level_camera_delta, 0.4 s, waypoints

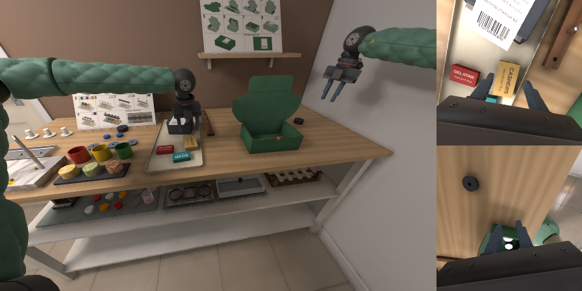R 493 194 657, -12 99 -1, 57 6 -82, 29. L -134 313 591, -4 99 13, 96 0 29, 64. Base. Camera 1237, 0 57 82, 100 0 0

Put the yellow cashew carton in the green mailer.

R501501500 L496505501500499500500 B500500500
